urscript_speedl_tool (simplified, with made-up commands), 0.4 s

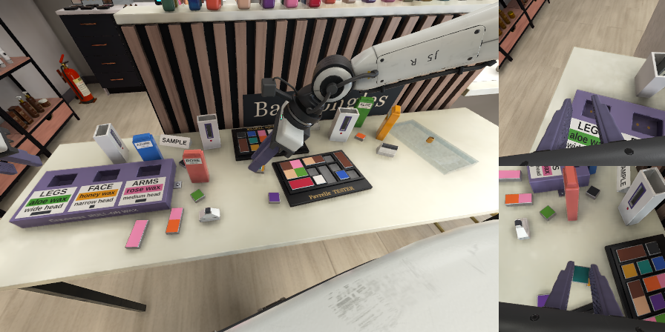R 17 362 340, -46 88 10, 21 0 98, 28. L -514 313 284, -33 79 52, 85 0 53, 35. Base. Camera 430, 0 74 67, 100 0 0

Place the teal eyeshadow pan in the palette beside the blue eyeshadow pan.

right: speedl(in_tool([-0.121, 0.053, -0.064, -0.31, 0.00, 0.60]), a=5)
right: rq_move(207)
left: speedl(in_tool([0.000, 0.000, 0.000, 0.00, 0.00, 0.00]), a=5)
left: rq_move(185)
set_base([0.000, 0.000, 0.000])
